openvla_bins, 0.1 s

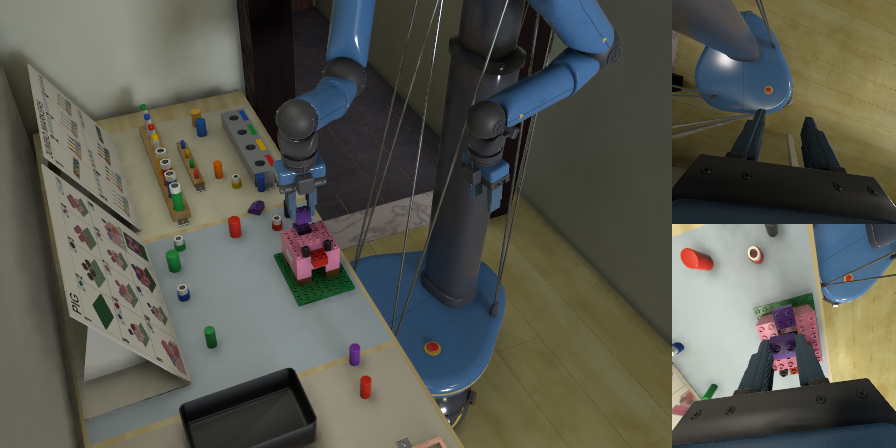R -72 -30 1400, 0 73 68, 95 -22 24, 30. L 328 -57 1490, 15 66 73, 54 57 -62, 46. Base. Camera 1056, 0 -75 -67

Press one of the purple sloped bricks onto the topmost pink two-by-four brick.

138 131 126 129 125 125 1 128 128 128 128 128 128 125 128 128 128
